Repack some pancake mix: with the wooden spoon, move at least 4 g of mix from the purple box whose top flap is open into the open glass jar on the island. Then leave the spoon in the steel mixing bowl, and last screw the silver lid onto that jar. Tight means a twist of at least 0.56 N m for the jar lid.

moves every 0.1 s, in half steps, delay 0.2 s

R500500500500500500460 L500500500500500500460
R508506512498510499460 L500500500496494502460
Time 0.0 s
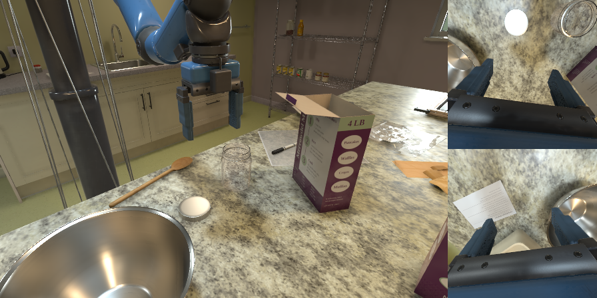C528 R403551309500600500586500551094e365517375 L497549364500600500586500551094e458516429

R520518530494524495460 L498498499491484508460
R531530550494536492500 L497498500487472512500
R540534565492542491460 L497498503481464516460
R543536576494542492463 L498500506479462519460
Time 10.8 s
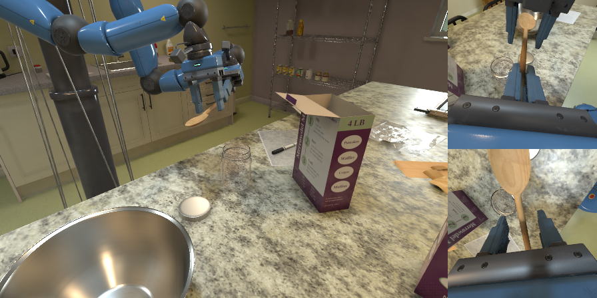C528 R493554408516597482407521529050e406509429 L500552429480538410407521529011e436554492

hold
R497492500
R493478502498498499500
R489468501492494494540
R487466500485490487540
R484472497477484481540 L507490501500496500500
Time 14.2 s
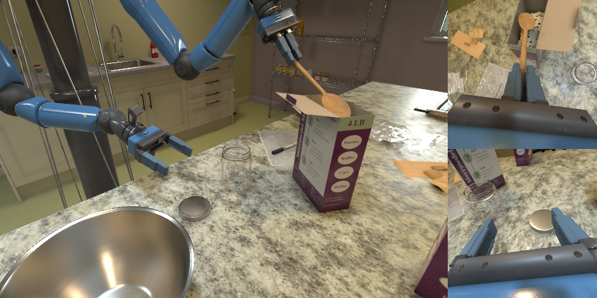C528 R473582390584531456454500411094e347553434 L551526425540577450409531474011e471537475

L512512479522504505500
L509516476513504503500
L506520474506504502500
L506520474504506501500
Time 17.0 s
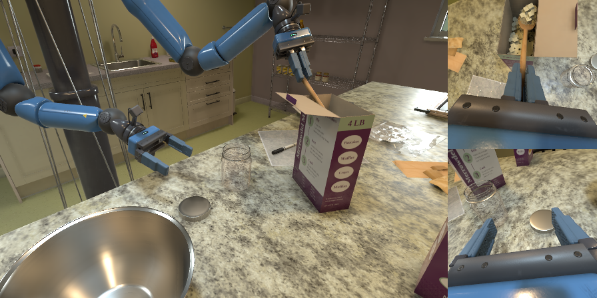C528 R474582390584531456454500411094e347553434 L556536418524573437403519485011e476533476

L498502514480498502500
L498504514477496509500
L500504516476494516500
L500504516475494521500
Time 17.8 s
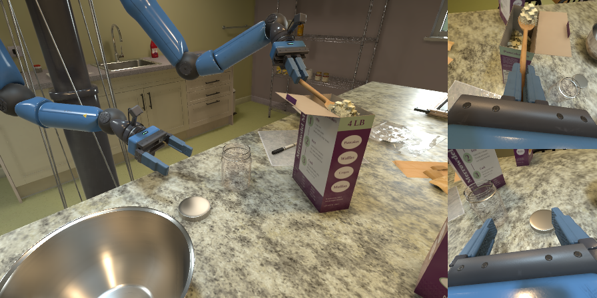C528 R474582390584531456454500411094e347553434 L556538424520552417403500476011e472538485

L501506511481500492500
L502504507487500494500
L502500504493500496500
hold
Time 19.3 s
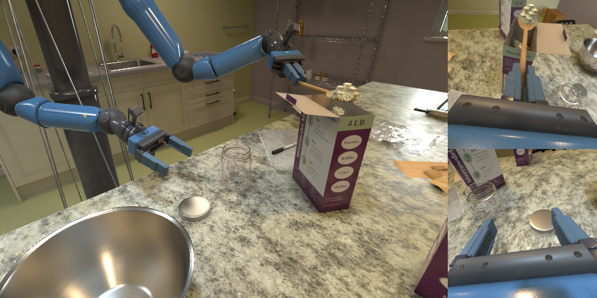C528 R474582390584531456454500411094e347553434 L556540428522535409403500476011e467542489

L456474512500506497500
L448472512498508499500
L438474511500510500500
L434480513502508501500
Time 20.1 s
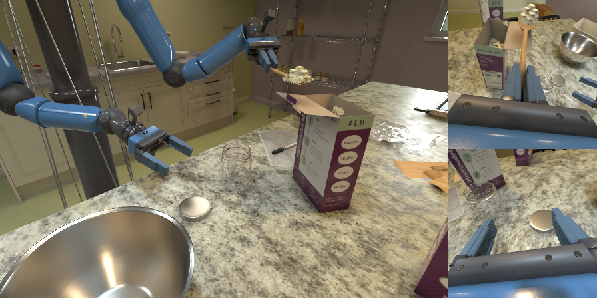C528 R474582390584531456454500411094e347553434 L534531433514536408401501486011e456548492

L449542517502504501500
L458552519503504500500
L464560522501504498500
L468568523500504500500
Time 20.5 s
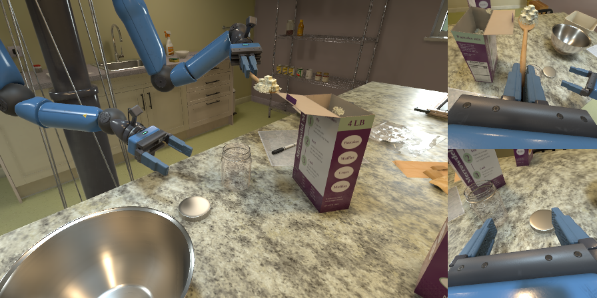C528 R473582390584531456454500411094e347553434 L521537437510538408401502489011e444552493

L474570522
L474570522503502500500
L475568521
L477558518501502498500
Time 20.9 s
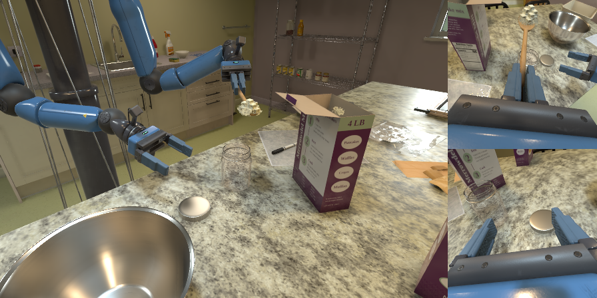C528 R474582390584531456454500411094e347553434 L514552441508538408400502492011e433554494

L477548515
L483538511
L488528508
L493514505
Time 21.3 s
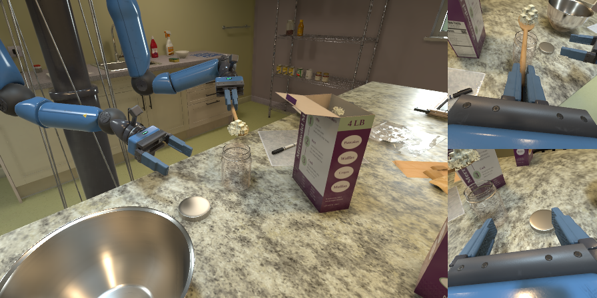C528 R473582390584531456454500411094e347553434 L509565445507539408400503493011e426555494

hold
hold
hold
hold
hold
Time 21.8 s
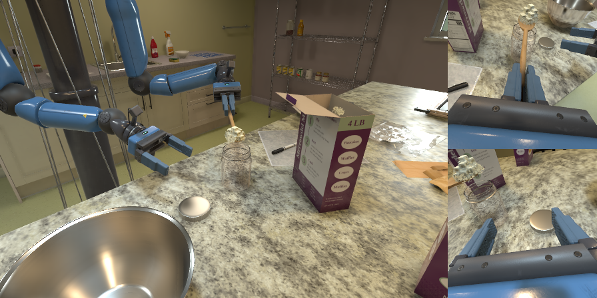C528 R474582390584531456454500411094e347553434 L507569447507540408400503493011e424555494

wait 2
L502490501509500502500
L503482503520500504500
L504474501527502505500
L504466498531502503500
L502460494534502497500
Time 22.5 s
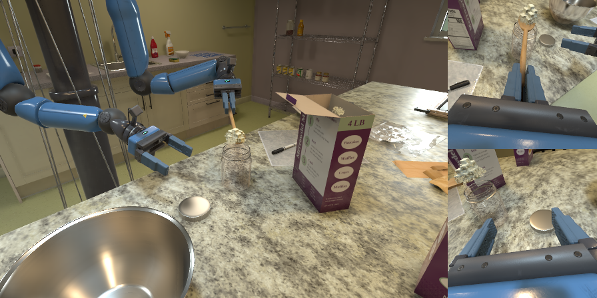C528 R474582390584531456454500411094e347553434 L508567447507547412400502493011e425555494

L502458488532502493500
L502462488527504489500
L502470488523506488500
L505476488517508486500
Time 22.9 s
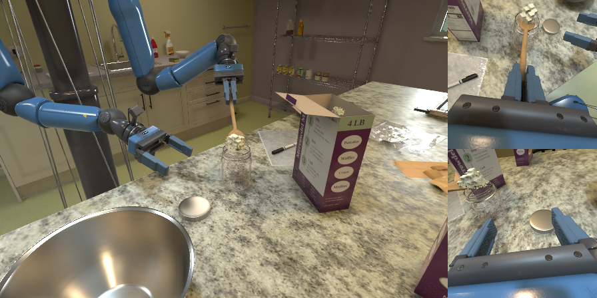C528 R474582390584531456454500411094e347553434 L508559446507567427400505495011e432554493

L503482490514510483500
L503484490513510482500
L503484490511510481500
L501486490511512481500
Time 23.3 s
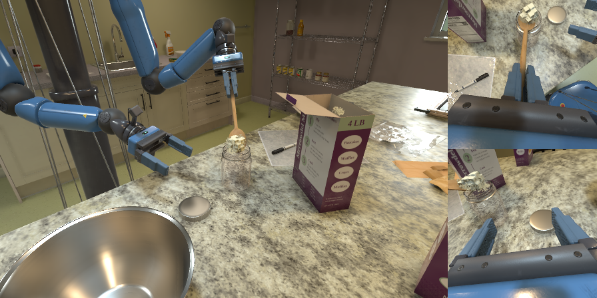C528 R474582390584531456454500411094e347553434 L509554443511577437401516503011e437553491

L499488492510514479500
L501490493508516475500
L502494494505518473500
L504496495502518473500
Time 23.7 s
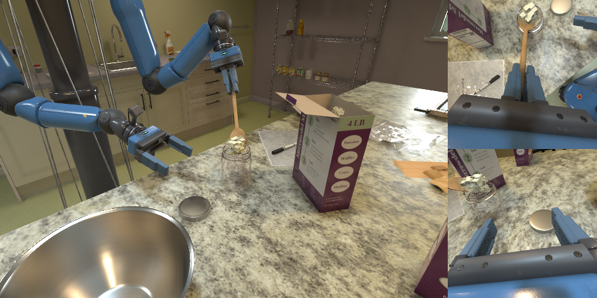C528 R473582390584531456454500411094e347553434 L510551441518580443406531514011e438553489

L503494497502518473500
L501494496503518471500
L501496496505518473500
L502496494505518473500
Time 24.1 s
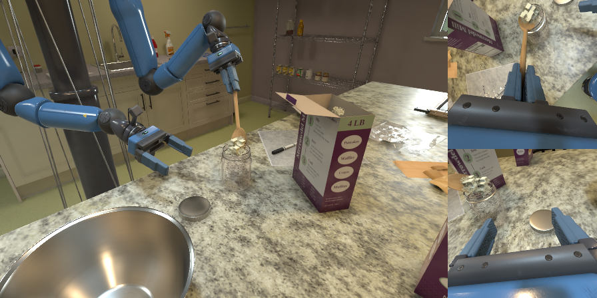C528 R474582390584531456454500411094e347553434 L510550440527577443417549528011e434554490

L502496494503518474500
L501496496502516479500
L501496498500510484500
L500498500499504492500
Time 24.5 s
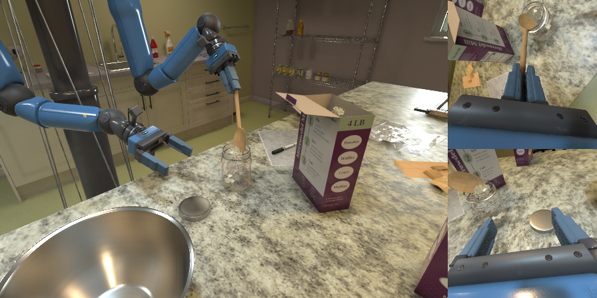C528 R473582390584531456454500411094e347553434 L511549438534573441434564540011e430555491

hold
hold
hold
hold
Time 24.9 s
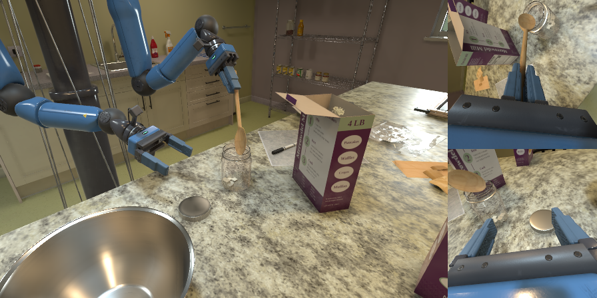C528 R473582390584531456454500411094e347553434 L511549438537570439441568543011e427555492

L499488502
L497474503499500502500
L491466495498498506500
L483464480495494512500
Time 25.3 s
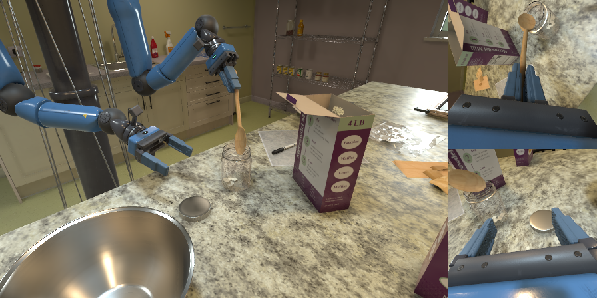C528 R474582390584531456454500411094e347553434 L511548438537570439441568543011e428555492

L473468454490492518500
L466476432489492522500
L463484417489496522500
L461494407489498519500
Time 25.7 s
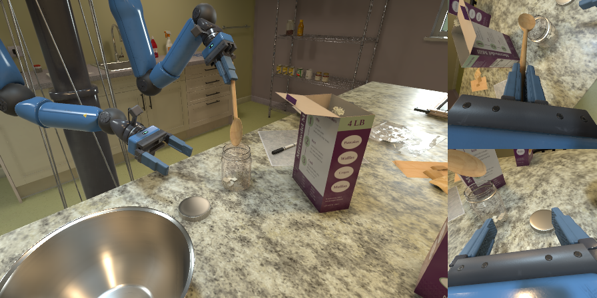C528 R474582390584531456454500411094e347553434 L507540433533571438434564538011e433554489

L461500404490498518500
L459502406490500518500
L456504406490500518500
L455508407493496518500
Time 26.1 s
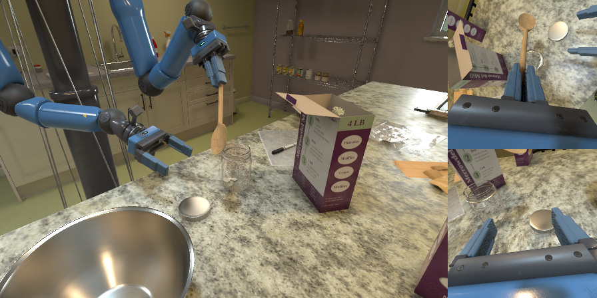C528 R474582390584531456454500411094e347553434 L499539413524571434423556532011e437553483

L454510409495494519500
L451514409496494520500
L453516410500492521500
L454520412503490521500
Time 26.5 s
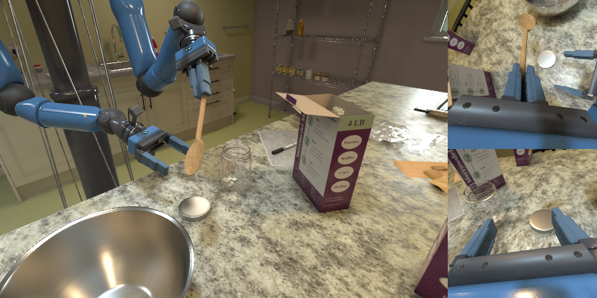C528 R474582390584531456454500411094e347553434 L489540393516571431415545527011e437552476

L456524413503490521500
L457528414505488522500
L460532414508488522500
L463536417512490520500
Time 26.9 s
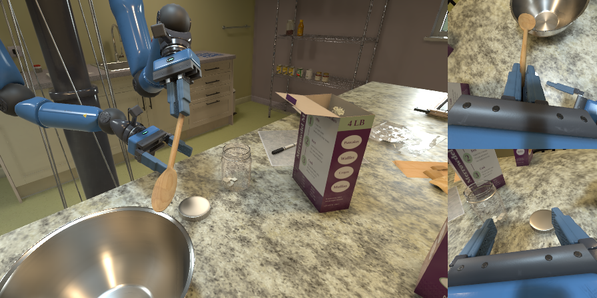C528 R473582390584531456454500411094e347553434 L478545373509574433407530521011e438549466

L465542418513490519500
L466546419514490517500
L468546426514492514500
L470546433515492513500
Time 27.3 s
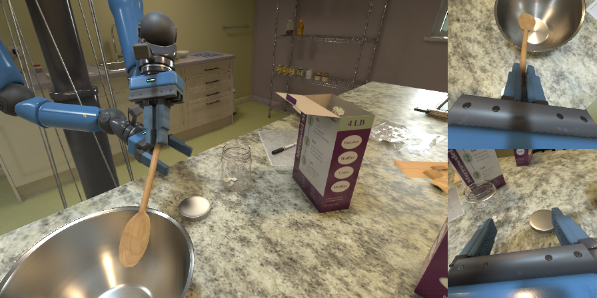C528 R473582390584531456454500411094e347553434 L469553354502580440402513515011e439543453

L477538449512494510500
L484528466508498506500
L493516484505498504500
hold
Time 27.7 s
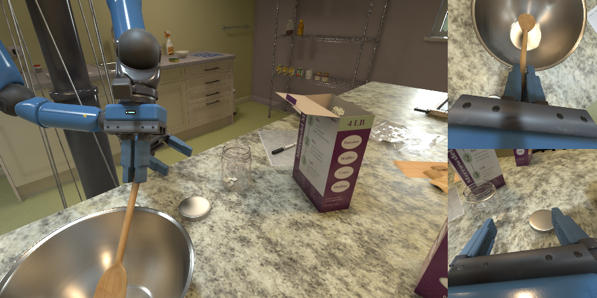C528 R473582390584531456454500411094e347553434 L462563339497586450401502510011e439535441

hold
hold
hold
hold
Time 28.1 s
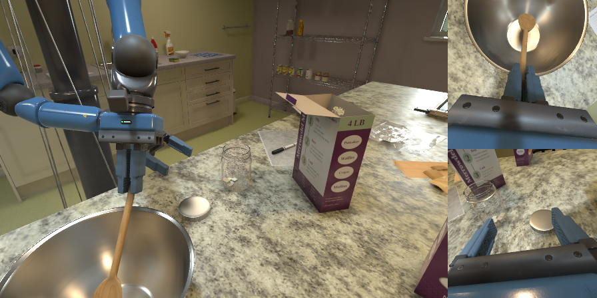C528 R474582390584531456454500411094e347553434 L462565337496587452400500509011e439534438

L500502500
hold
hold
hold
R500504500 L500502500
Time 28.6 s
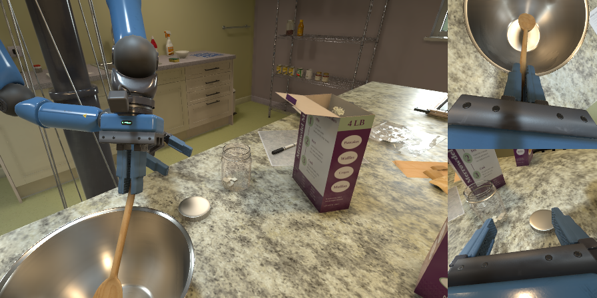C528 R473582390584531456454500411094e347553434 L462565337496587452400500509011e439534438

R500516500e500518500 L500516500e500518500
R500530500e500534500 L500530500e500534500
R500534500e499538502 L500534500e500538500
R500524500e500528500 L500524500e500526500
hold
